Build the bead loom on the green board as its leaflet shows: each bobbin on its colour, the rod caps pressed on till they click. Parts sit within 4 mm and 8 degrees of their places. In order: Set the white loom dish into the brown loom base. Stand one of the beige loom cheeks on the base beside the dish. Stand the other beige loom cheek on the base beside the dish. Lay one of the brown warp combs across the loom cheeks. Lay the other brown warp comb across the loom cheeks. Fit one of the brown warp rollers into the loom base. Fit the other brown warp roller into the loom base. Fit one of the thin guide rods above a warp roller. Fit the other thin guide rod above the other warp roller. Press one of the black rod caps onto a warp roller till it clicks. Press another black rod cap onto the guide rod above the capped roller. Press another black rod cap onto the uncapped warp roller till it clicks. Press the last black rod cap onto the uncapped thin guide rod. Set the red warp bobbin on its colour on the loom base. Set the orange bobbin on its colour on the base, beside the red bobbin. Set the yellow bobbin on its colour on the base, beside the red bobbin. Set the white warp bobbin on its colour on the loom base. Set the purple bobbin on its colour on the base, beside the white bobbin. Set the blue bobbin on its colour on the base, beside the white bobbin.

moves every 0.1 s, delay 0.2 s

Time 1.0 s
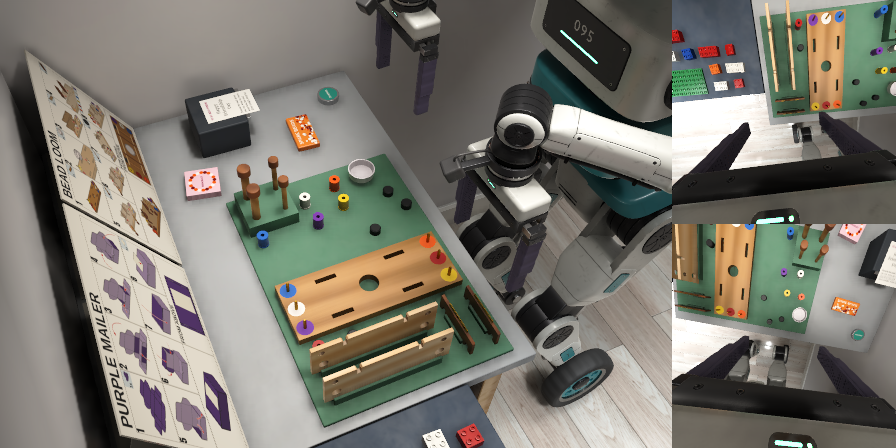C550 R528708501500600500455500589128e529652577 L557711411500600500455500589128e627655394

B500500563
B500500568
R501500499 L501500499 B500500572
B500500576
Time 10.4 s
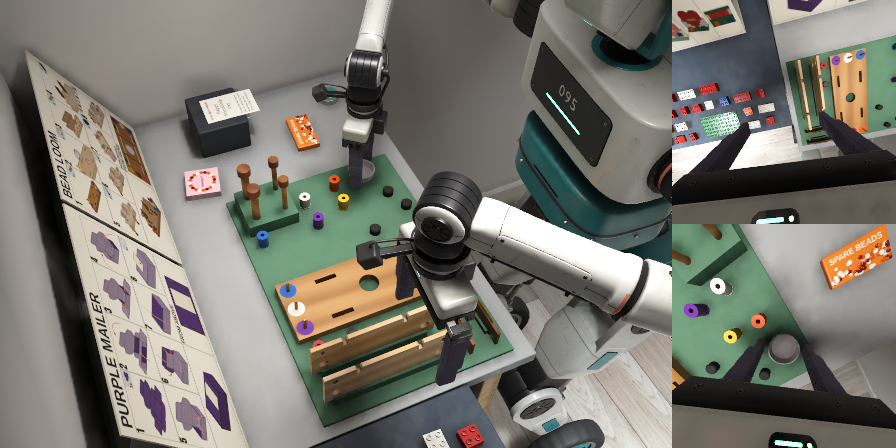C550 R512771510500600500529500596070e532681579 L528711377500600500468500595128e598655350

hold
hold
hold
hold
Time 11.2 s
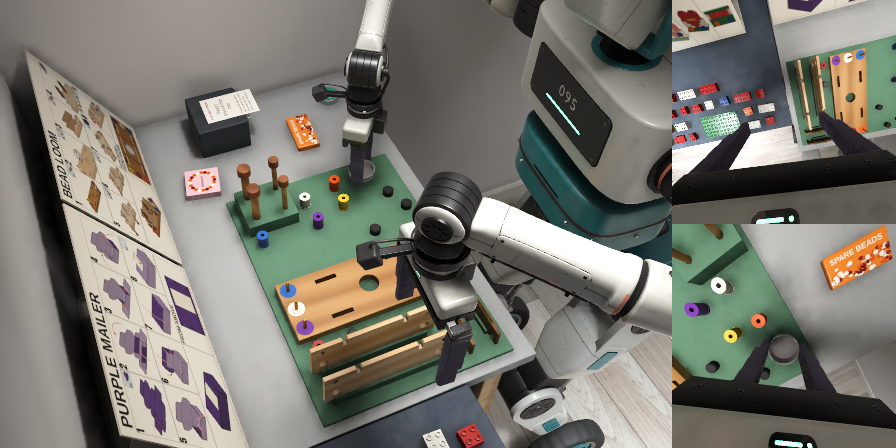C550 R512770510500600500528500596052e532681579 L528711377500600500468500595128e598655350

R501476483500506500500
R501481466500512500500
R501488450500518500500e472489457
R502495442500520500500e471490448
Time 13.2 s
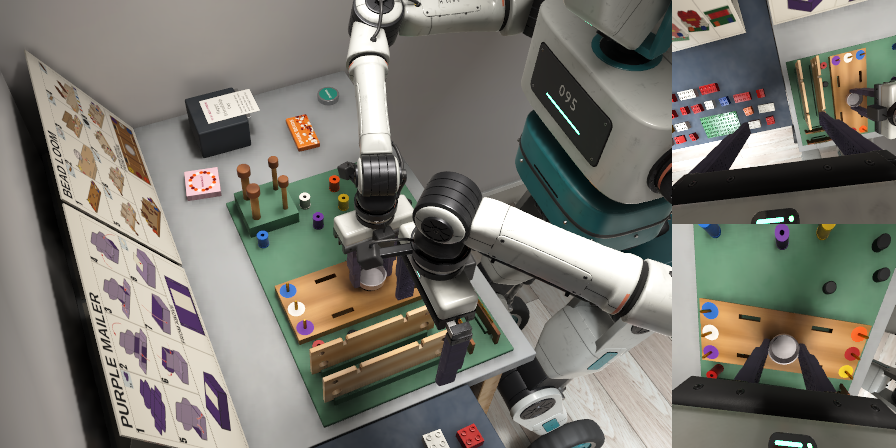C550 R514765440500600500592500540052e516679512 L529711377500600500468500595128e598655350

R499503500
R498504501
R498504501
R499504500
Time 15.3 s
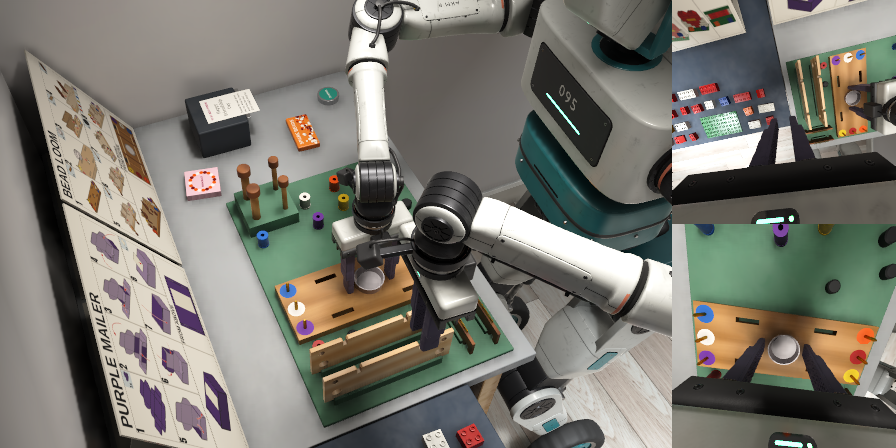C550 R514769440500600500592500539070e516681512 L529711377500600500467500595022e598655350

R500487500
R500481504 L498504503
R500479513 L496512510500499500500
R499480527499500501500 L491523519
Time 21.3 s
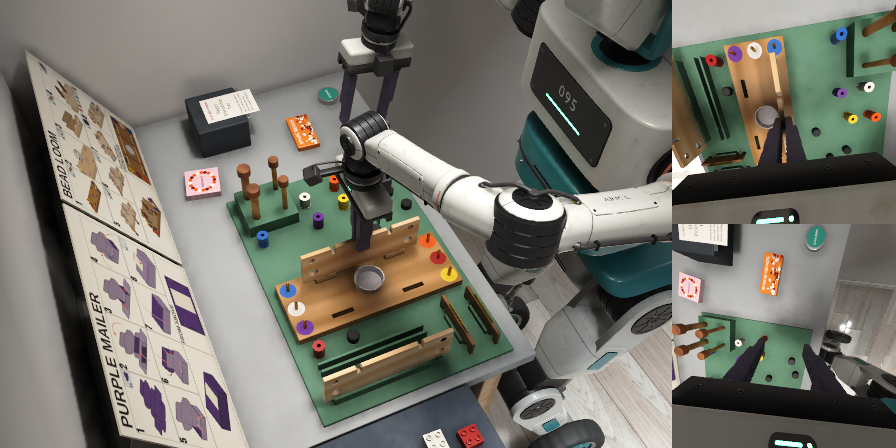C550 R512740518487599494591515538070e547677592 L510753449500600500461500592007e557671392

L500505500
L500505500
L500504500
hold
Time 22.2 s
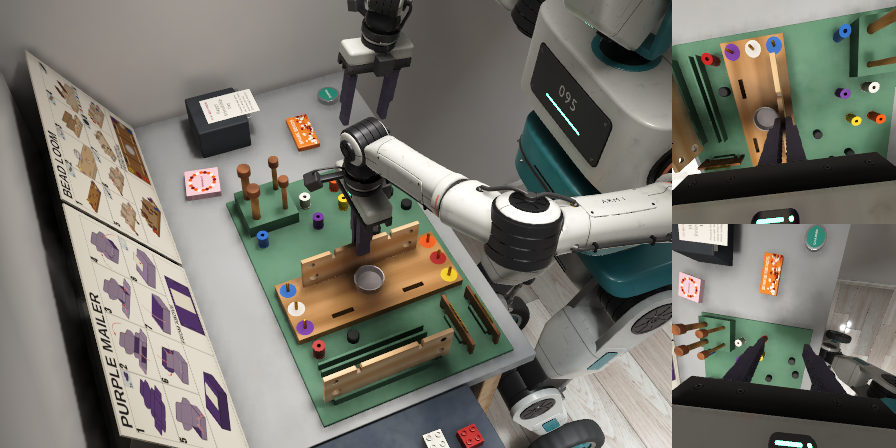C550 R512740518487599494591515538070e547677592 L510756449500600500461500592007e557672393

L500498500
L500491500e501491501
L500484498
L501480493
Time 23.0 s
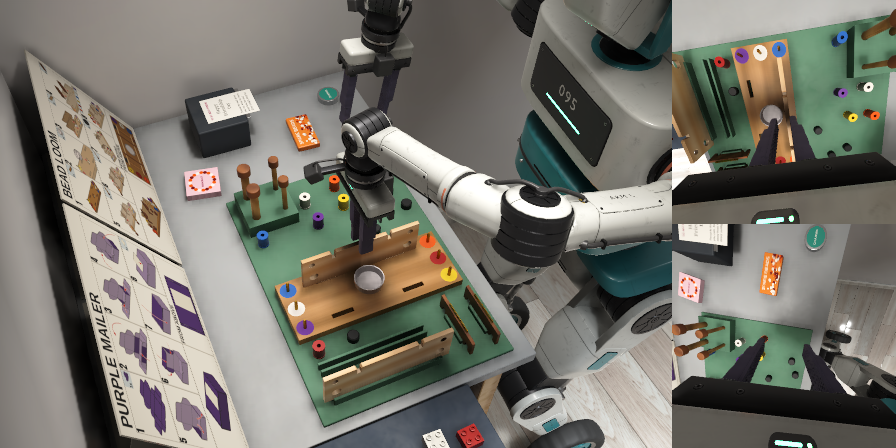C550 R512741518487599494591515538070e547676592 L510749445500600500461500592022e559667389

L511498444
L511498444
L510498444e529497466
L510499445
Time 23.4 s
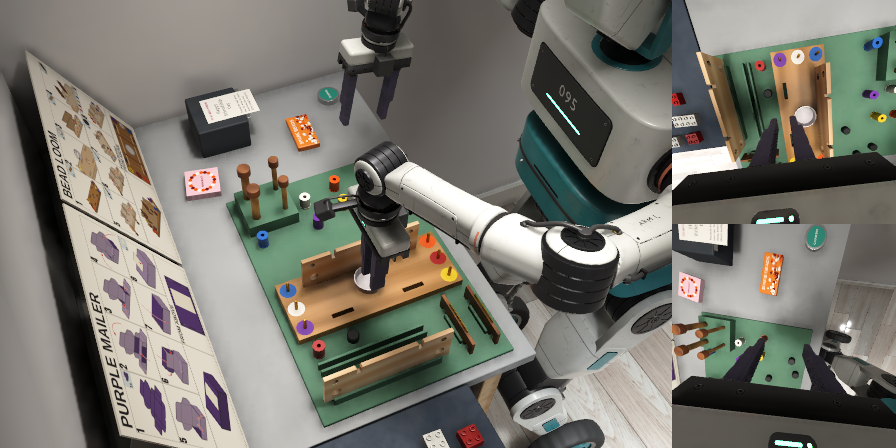C550 R512740518487599494591515538070e547676592 L515747423499600500461499592022e569666371

L509500450
L507505464
L504509478
L502507491
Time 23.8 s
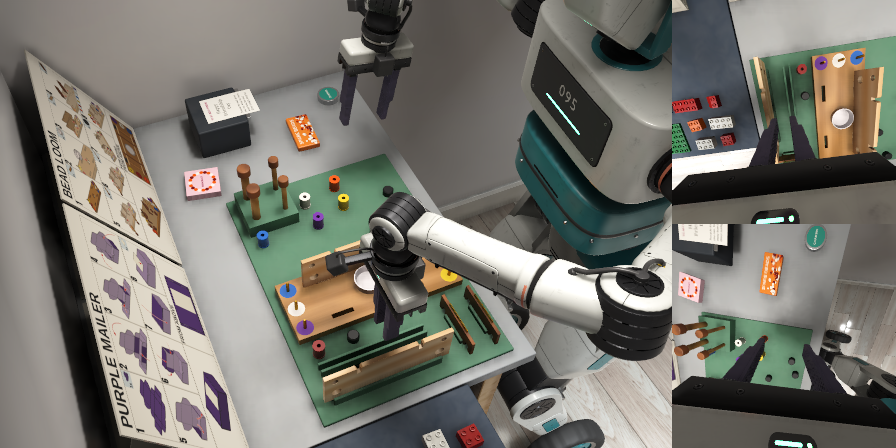C550 R512740518487599494591515538070e547676592 L519746399499600500461499592022e581666357

L501502497
hold
hold
L499510500
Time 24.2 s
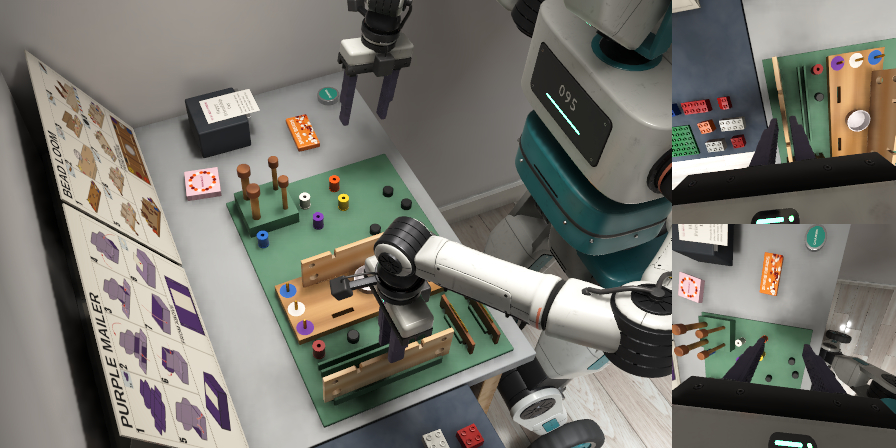C550 R512740518487599494591515538070e547676592 L521749393500600500461500592022e584668355

L498519500
L499521500
L500517500
L500510500
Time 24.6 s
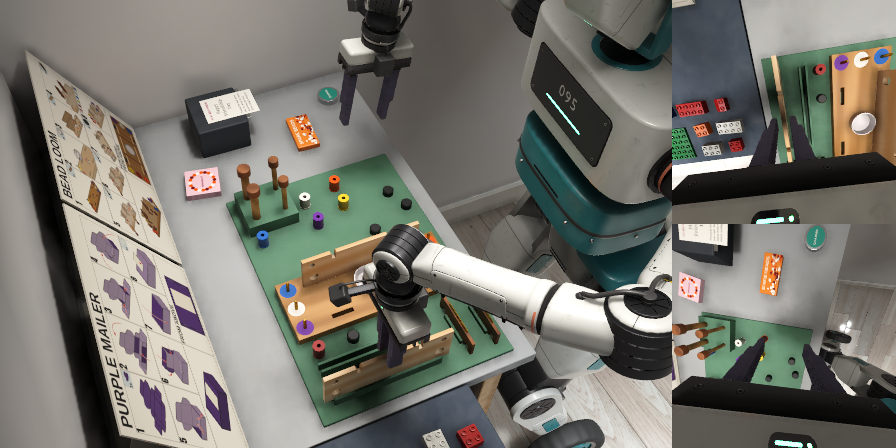C550 R512740518487599494591515538070e547676592 L520754393500600500461500592022e583670355

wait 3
L500499500500500500478
hold
L500500500
hold
hold
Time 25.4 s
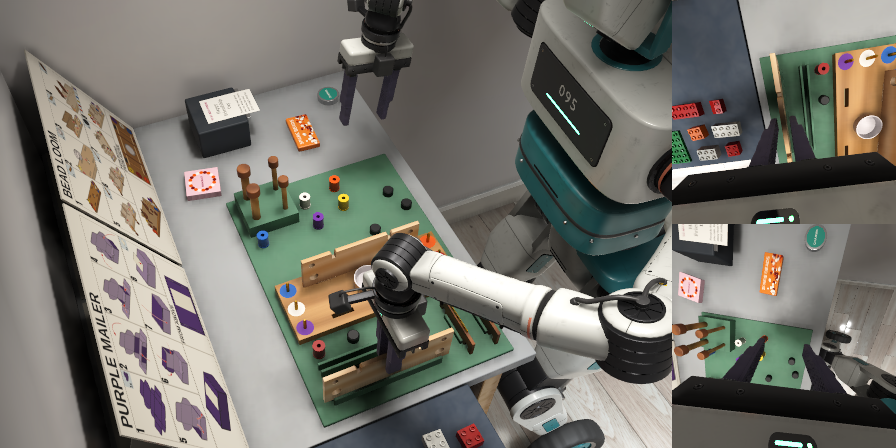C550 R512740518487599494591515538070e547676592 L520757393500600500461500592022e582672355

hold
L500496500
L500488500
L500480502
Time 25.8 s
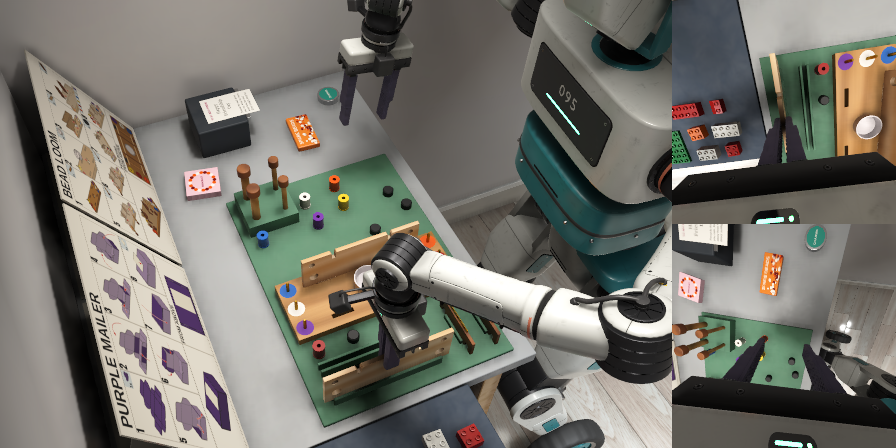C550 R512740518487599494591515538070e547676592 L520757393500600500461500592007e582672355

L500475505e500487503
L499477517e495485508
L497483535
L497490548
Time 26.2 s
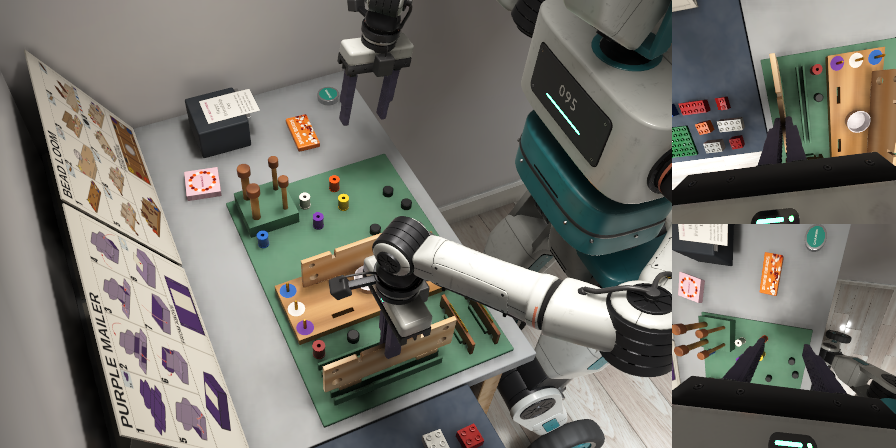C550 R512740518487599494591515538070e547676592 L520748395500600500461500592007e583668355

L496496554
L496502554
L497507551e477499530
L498512539
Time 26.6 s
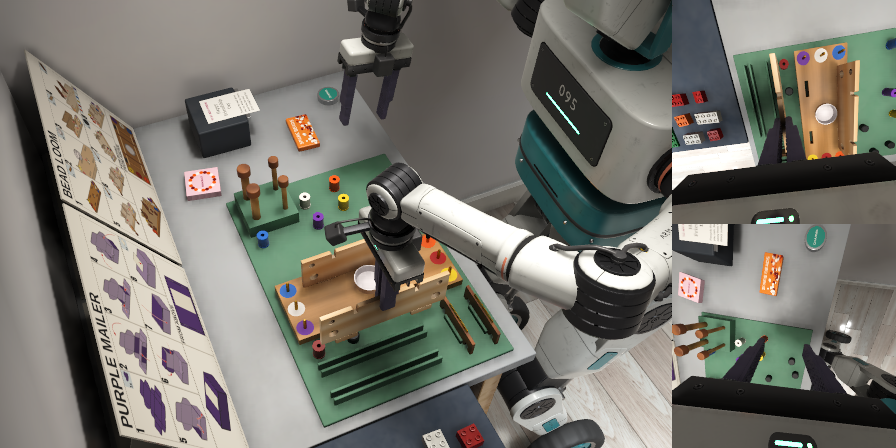C550 R512740518487599494591515538070e547676592 L518745416500600499461501592007e574665364

L498516522
L499514509
hold
L500501500
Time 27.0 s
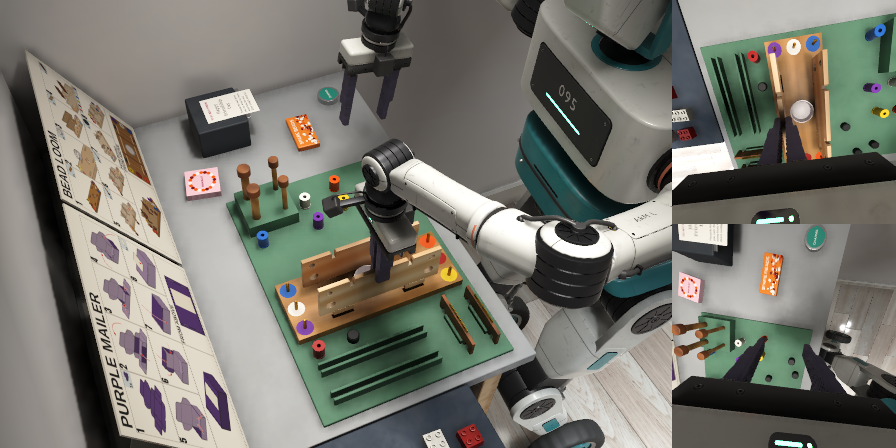C550 R512740518487599494591514538070e547677592 L518751430500600499461501592007e566666375

hold
hold
L500501500
L500503500
L500505499
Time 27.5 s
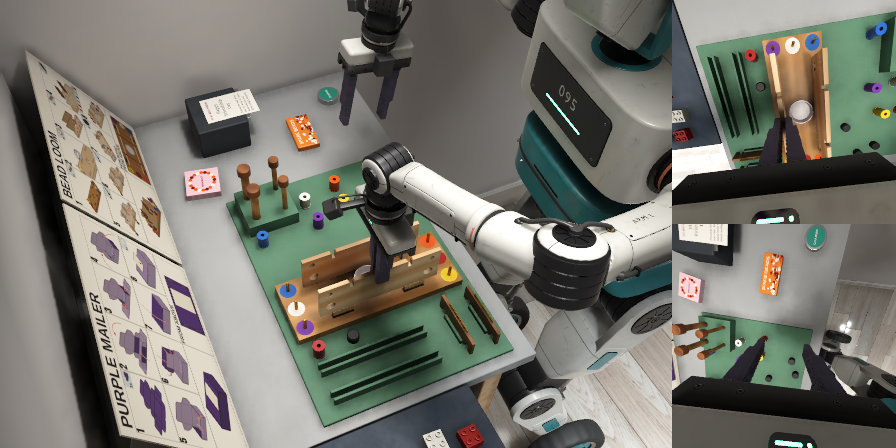C550 R512740518487599494591515538070e547677592 L518752430500600500461500592007e566667375

L500505499
L500505500
L500506500
L500507500
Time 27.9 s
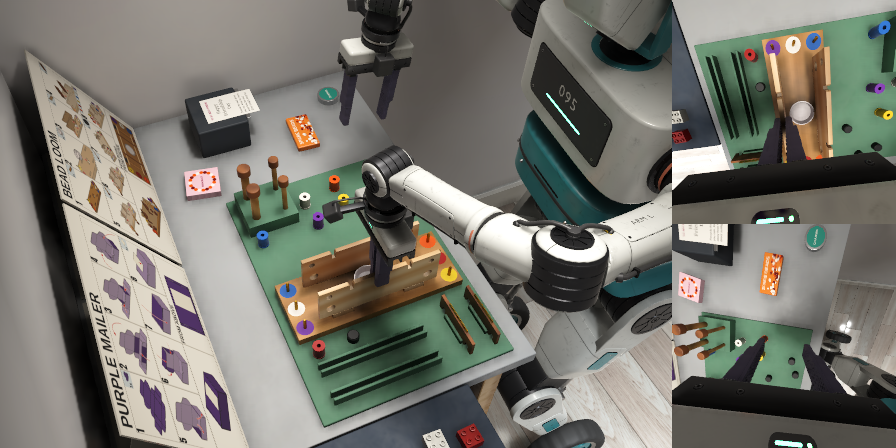C550 R512740518487599494591515538070e547677592 L518753430500600500461500592007e566668375

L500506500
L500504500
hold
hold
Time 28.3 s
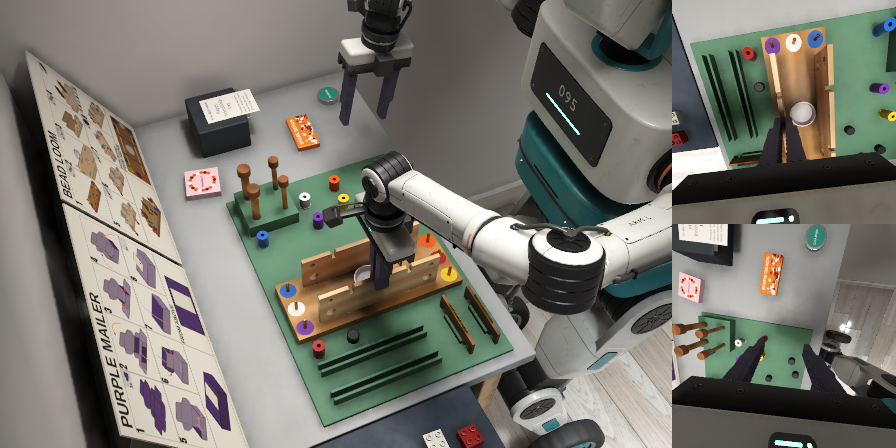C550 R512740518487599494591515538070e547677592 L518756430500600500461500592007e565669375

L500500500
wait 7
L500500500500500500515
hold
hold
hold
hold
hold
L500498500
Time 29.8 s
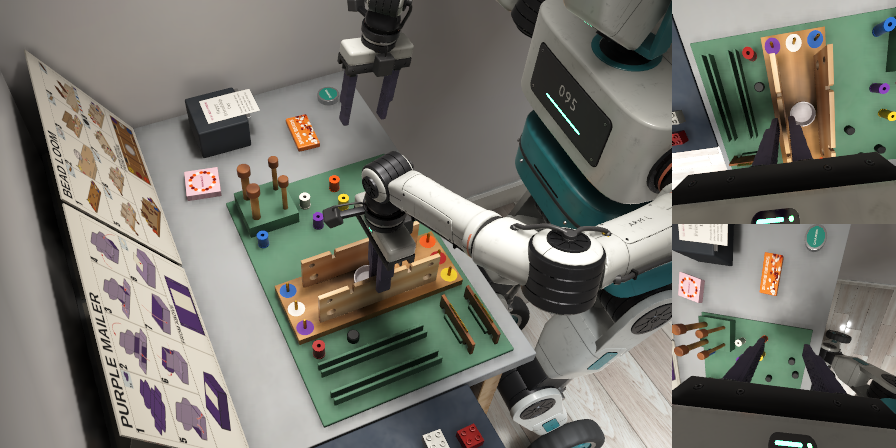C550 R512740518487599494591515538070e547677592 L518756430500600500461500592022e565670375

L500491500
L500483500500499500500
L504479499500495500500
L510480497500490500500
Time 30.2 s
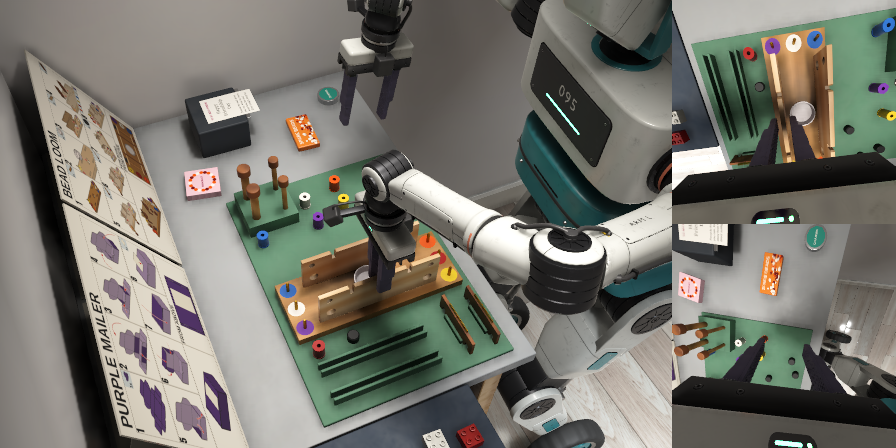C550 R512740518487599494591515538070e547677592 L518754430500600500461500592022e565669375

L516485494500482500500
L521492492500476500500
L525497491500474500500
L526499491500473499500
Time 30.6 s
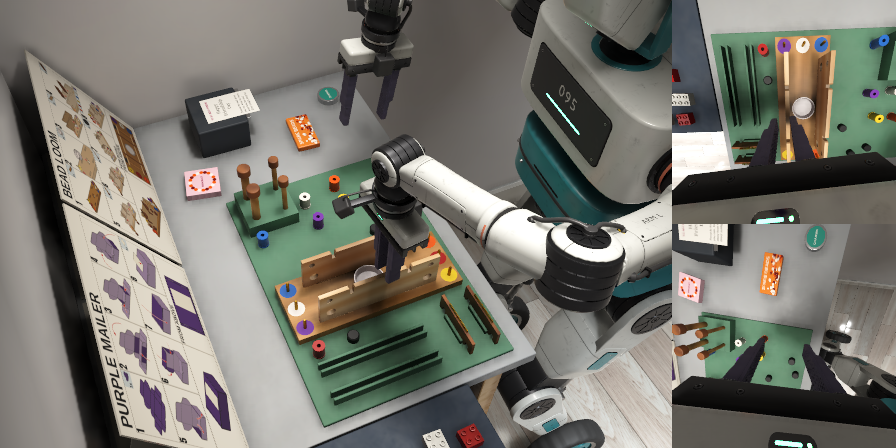C550 R512740518487599494591515538070e547677592 L522746429499600500447500584022e569664372

L525500491501472499500e515490487
L525500490500473500500
L526500490500473500500
L525501491500473499500
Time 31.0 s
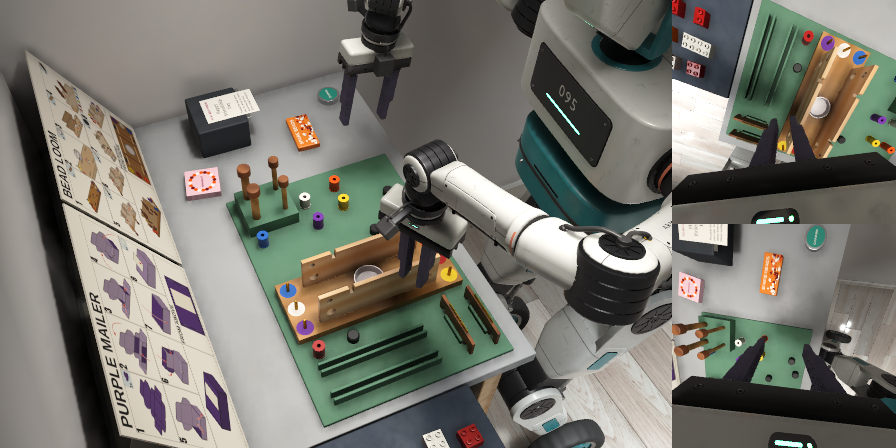C550 R512740518487599494591515538070e547676592 L532745425499600500417499556022e575660365

L523504492500473499500
L521508493500473499500
L517513494501473500500
L514518494500473500500e505501495
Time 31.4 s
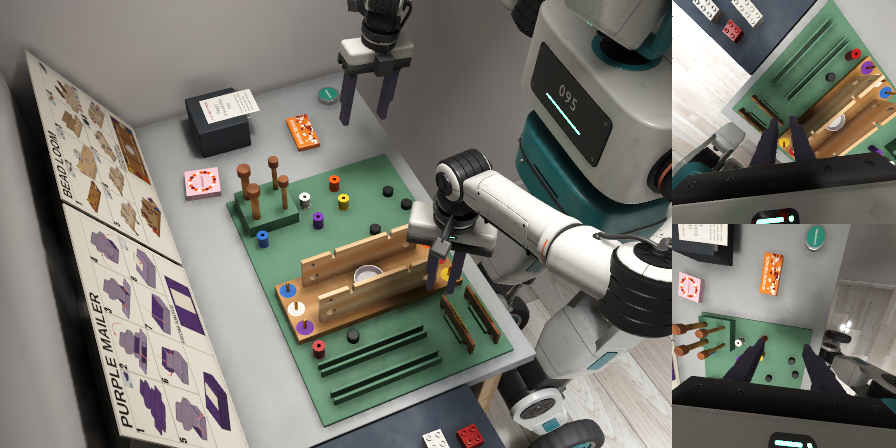C550 R512740518487599494591515538070e547676592 L543746421499600500402499518022e582657360

L512521496500474499500e501502498
L509522497500477499500
L506521498500483500500
L504518498500490500500
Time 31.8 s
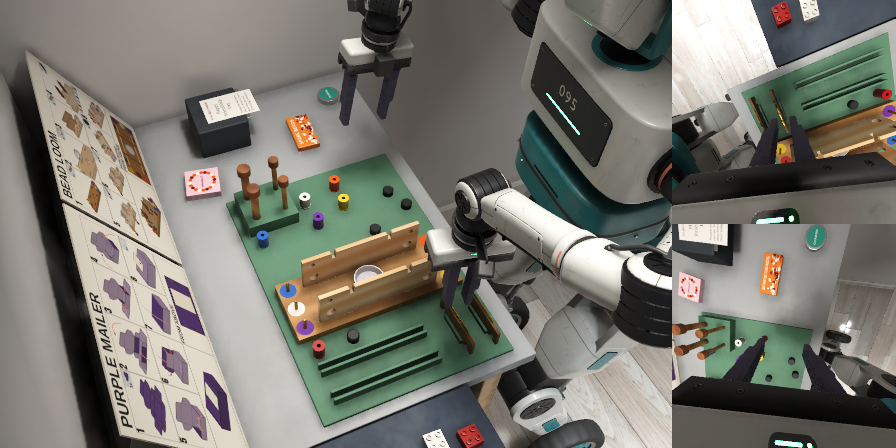C550 R512740518487599494591515538070e547676592 L550753418500600500403500478022e585658358

L502511499500496500500
L500504500500499500500
hold
hold
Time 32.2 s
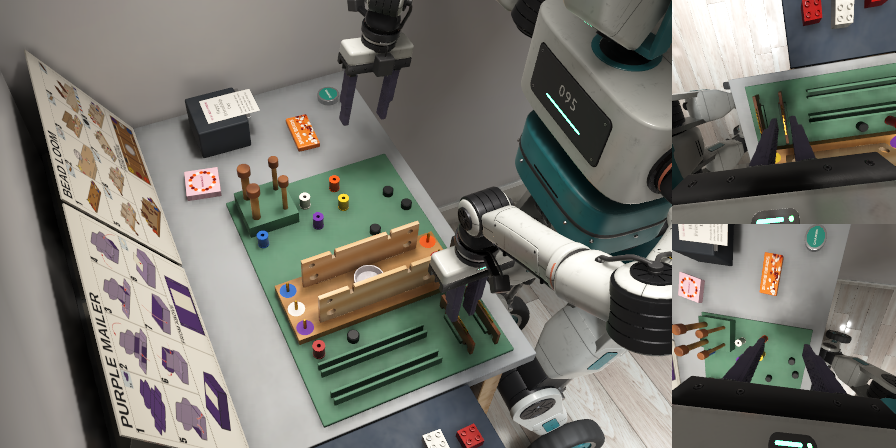C550 R512740518487599494591515538070e547677592 L552761418500600500408500461022e583661357

L500509500
L500519500
L500521500
L500517500
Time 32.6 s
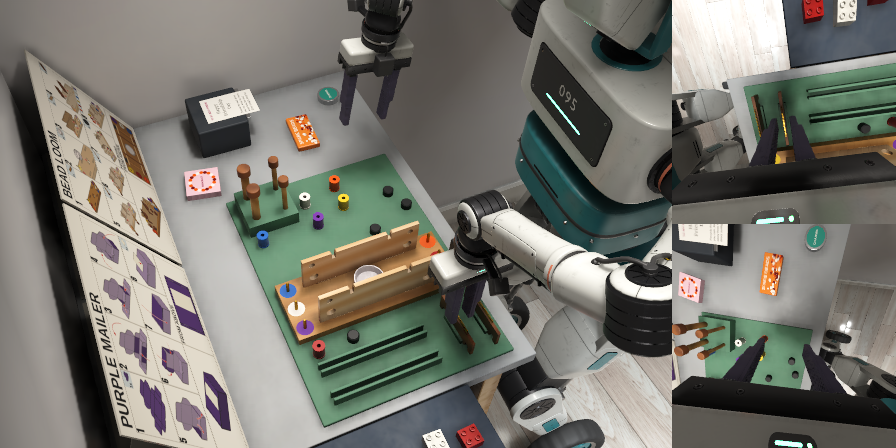C550 R512740518487599494591515538070e547677592 L552764418500600500408500461022e583662357

L500510500
hold
hold
hold
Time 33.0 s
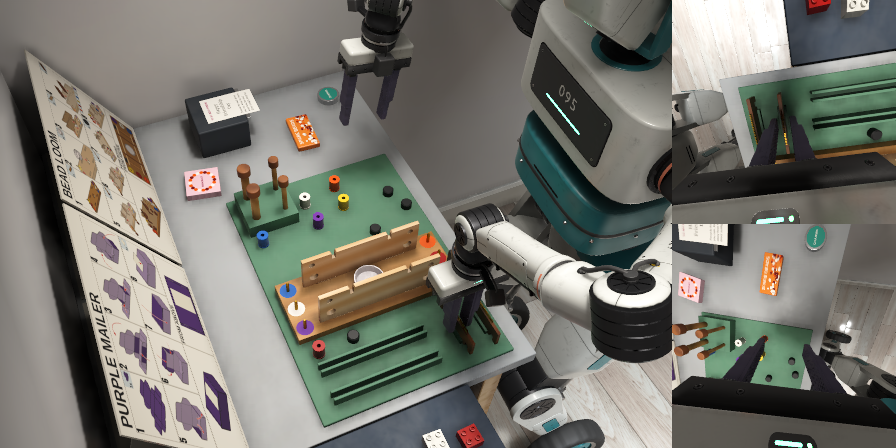C550 R512740518487599494591515538070e547677592 L552770418500600500408500461022e580667358

L500500500500500500478
hold
hold
hold
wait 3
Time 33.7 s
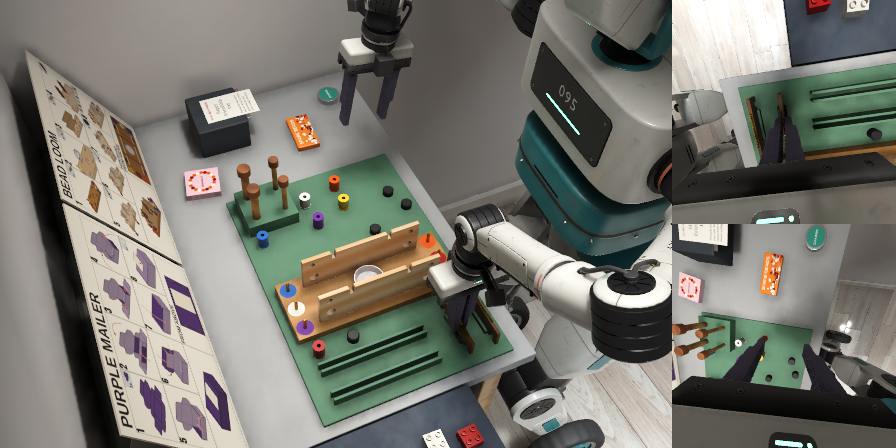C550 R512740518487599494591515538070e547677592 L552770418500600500408500461005e580667358

hold
L500495500
L500486500
L497474501e507483500
L492463503e507478502
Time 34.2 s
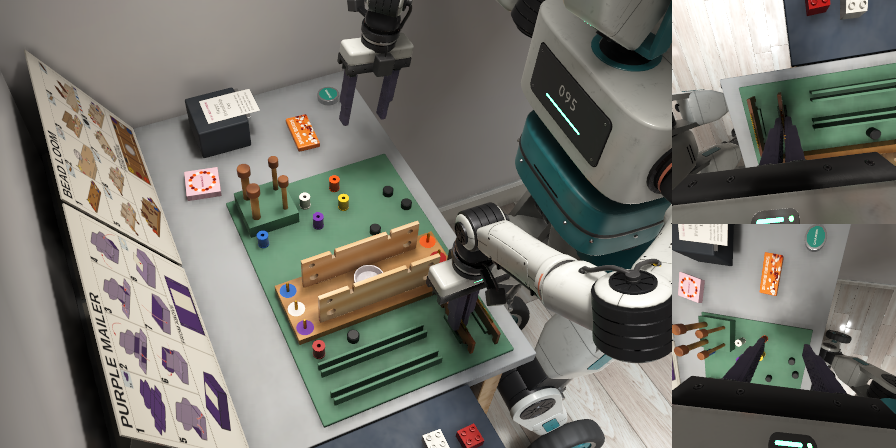C550 R512740518487599494591515538070e547677592 L552768418500600500408500461005e580666358

L484455506e504478506
L474452509e498480511
L463459512e489485518
L452472515
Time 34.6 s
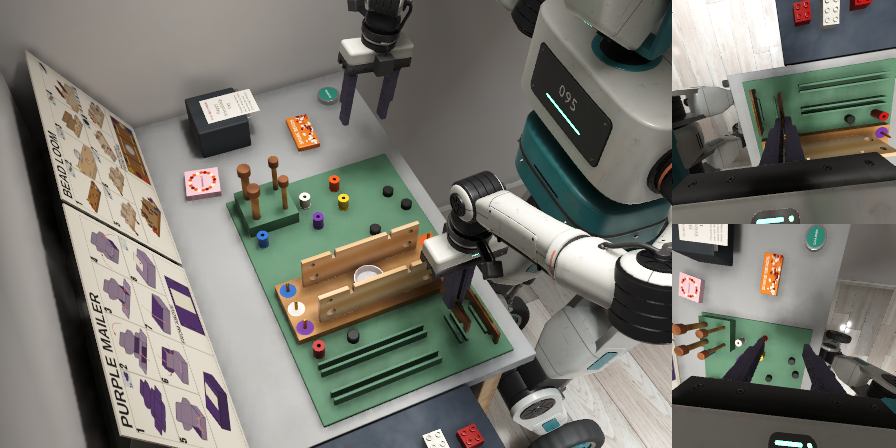C550 R512740518487599494591515538070e547677592 L547751419500600500408500461005e583658359

L445485518
L442495519
L441501519
L442504518
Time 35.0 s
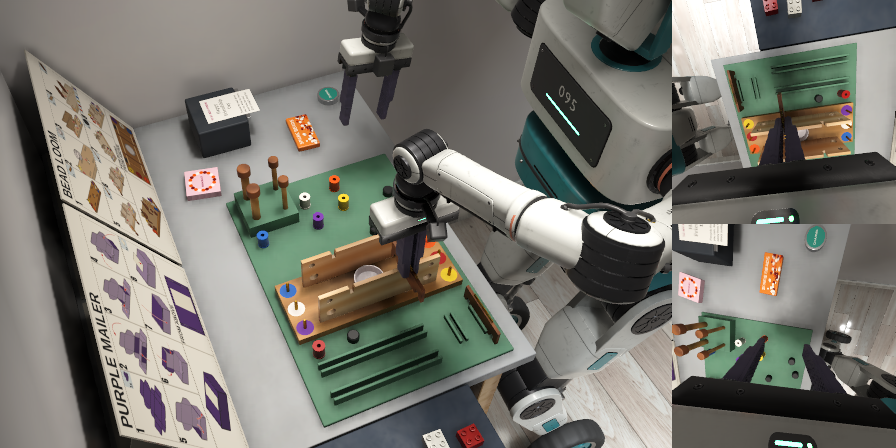C550 R512740518487599494591515538070e547677592 L525740426501600500408501461005e575655369

L453509514
L470514509
L484514504
hold
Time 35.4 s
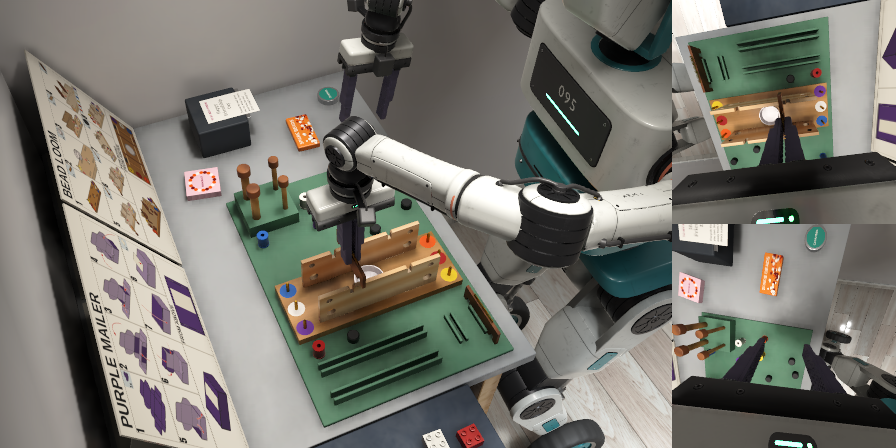C550 R512740518487599494591515538070e547677592 L504743434502600500408502461005e562662386

hold
hold
hold
L500501500
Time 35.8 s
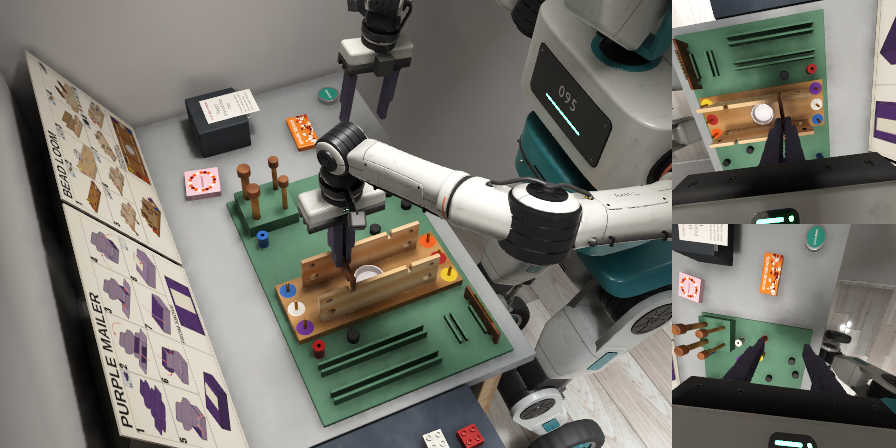C550 R512740518487599494591515538070e547677592 L501745434500600500408500461005e560665389

L501503499
L501506499
L500506500
L500505500
L500505500
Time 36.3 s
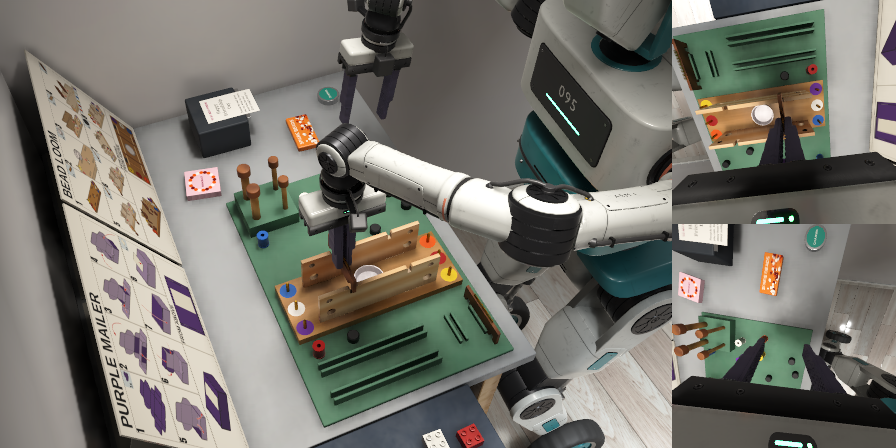C550 R512740518487599494591515538070e547677592 L501747434500600500408500461005e560665389

L500506500
L500506500
L500505500
L500505500
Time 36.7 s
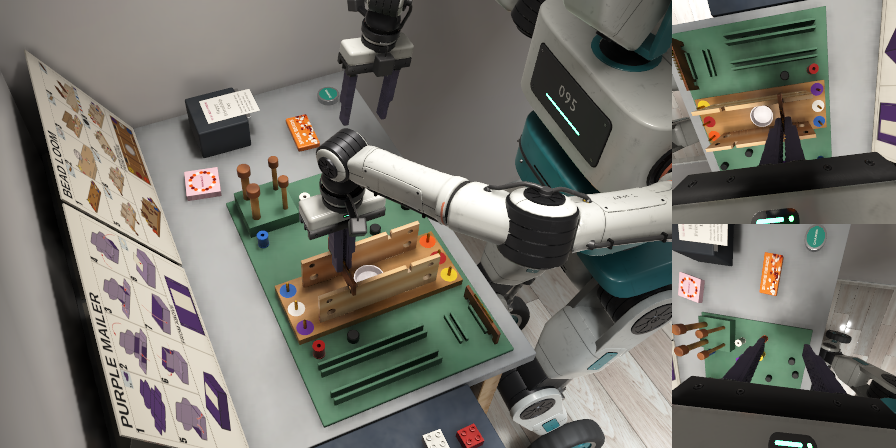C550 R512740518487599494591515538070e547677592 L501749434500600500408500461005e559667389

L500505500
L500506500
L500506500
L500506500
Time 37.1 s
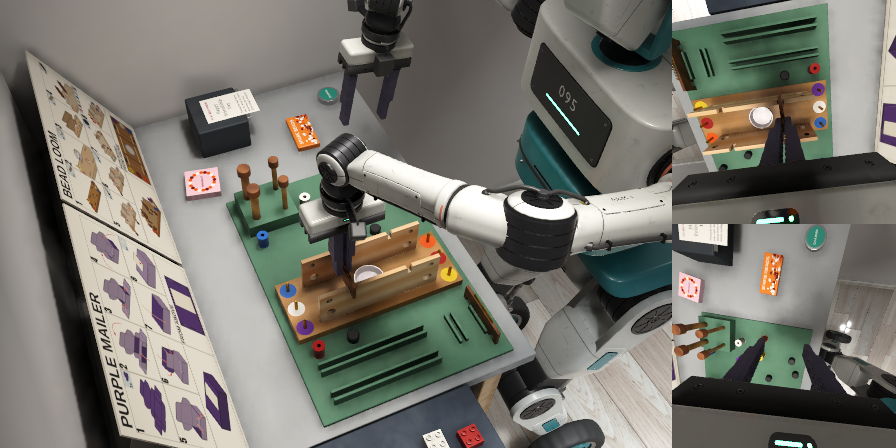C550 R512740518487599494591515538070e547677592 L501751434500600500408500461005e559668389

L500504500
hold
hold
L500501500500500500517
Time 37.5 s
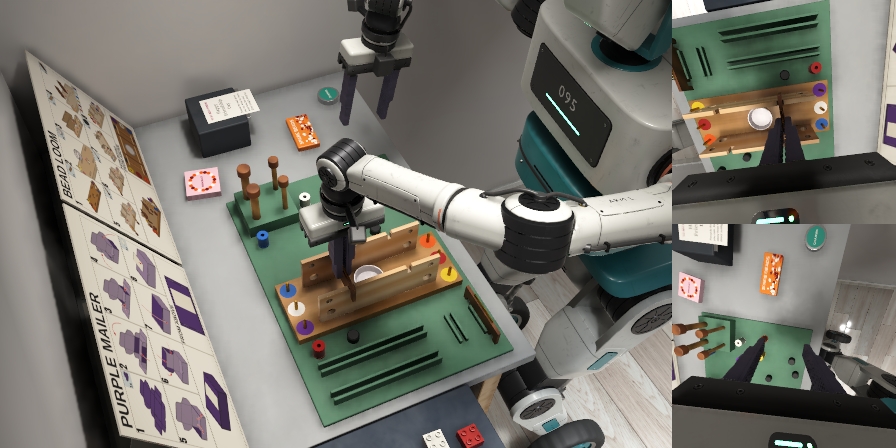C550 R512740518487599494591515538070e547677592 L501754434500600500408500461005e559669389

hold
hold
hold
hold
hold
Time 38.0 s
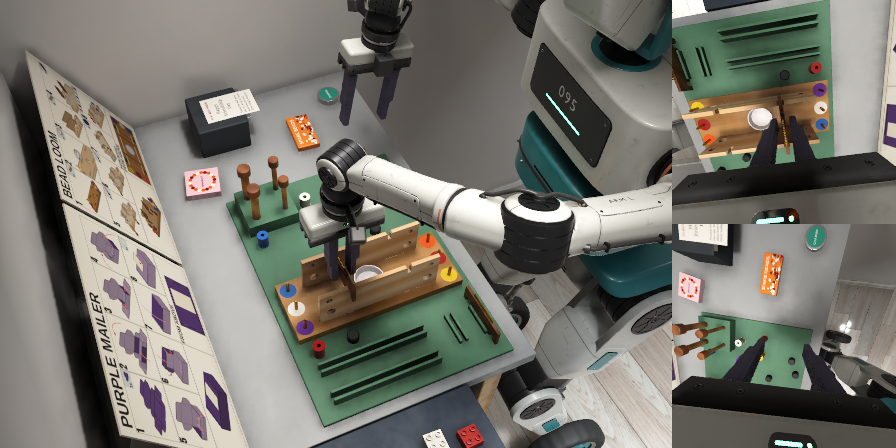C550 R512740518487599494591515538070e547677592 L501754434500600500408500461022e559669389

L500495500e501494501
L500487500
L503481500
L507480498
L520486496
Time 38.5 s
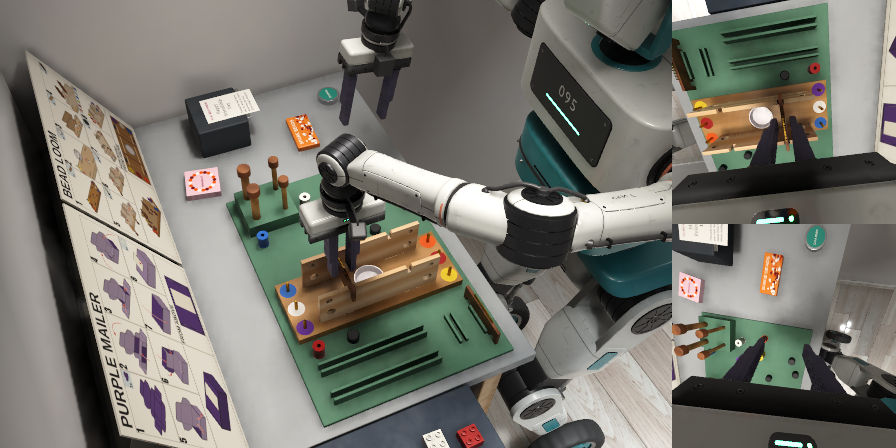C550 R512740518487599494591515538070e547677592 L501750434500600500408500461022e559667389

L539495493
L552501490
L556502489
L556503489e525487471
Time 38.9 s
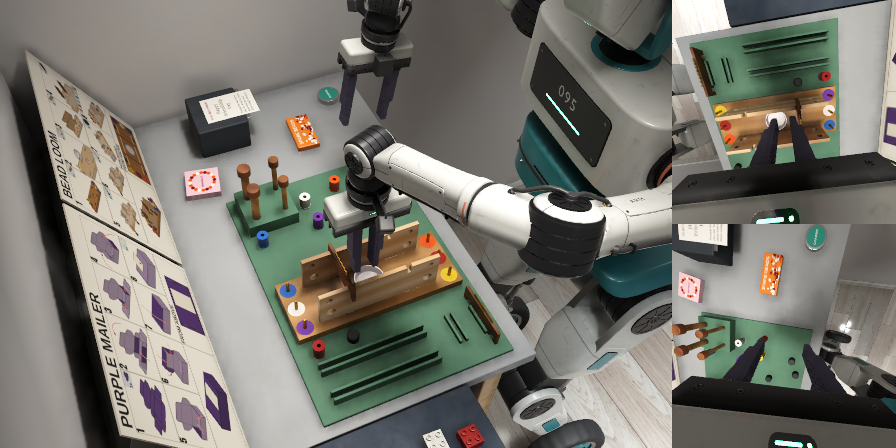C550 R512741518487599494591514538070e547677592 L514746432499600500408499461022e564661382

L556503489e525488474
L557505490e525491476
L557508489
L553515490
